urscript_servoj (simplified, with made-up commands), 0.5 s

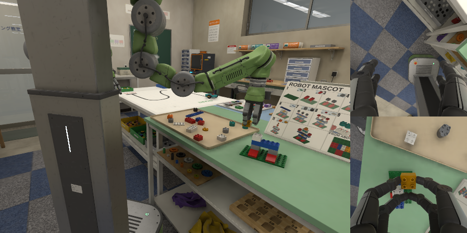R joints 80 -9 63 61 112 158 50, 156 -611 122, 1 2 -100, 95 -32 0, 25, tips 19 -21 146, 18 21 146, -18 5 141, -18 -6 141. L joints 6 -45 92 69 69 -159 153, 397 230 157, 0 0 -100, 0 -100 0, 126, tips 18 74 147, 18 -74 147, -18 -74 147, -18 74 147. Torso joints 664. Base. Camera -630 -495 369, 92 25 -30, 27 -96 1
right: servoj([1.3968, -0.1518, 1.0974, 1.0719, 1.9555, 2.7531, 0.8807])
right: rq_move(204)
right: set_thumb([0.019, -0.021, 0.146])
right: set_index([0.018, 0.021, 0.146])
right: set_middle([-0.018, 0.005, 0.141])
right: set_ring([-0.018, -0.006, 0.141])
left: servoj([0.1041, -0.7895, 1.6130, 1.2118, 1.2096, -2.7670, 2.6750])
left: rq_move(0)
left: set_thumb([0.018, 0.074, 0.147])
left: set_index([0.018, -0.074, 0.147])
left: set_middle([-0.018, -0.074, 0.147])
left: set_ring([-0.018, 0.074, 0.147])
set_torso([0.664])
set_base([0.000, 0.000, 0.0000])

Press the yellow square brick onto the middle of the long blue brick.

right: servoj([1.5349, 0.1345, 0.8728, 0.9728, 2.0701, 2.6144, 0.8896])
right: rq_move(235)
right: set_thumb([0.019, 0.004, 0.135])
right: set_index([0.018, -0.015, 0.128])
right: set_middle([-0.018, -0.013, 0.131])
right: set_ring([-0.018, 0.011, 0.132])
left: servoj([0.1041, -0.7883, 1.6119, 1.2116, 1.2083, -2.7673, 2.6746])
set_base([0.000, 0.000, 0.0001])
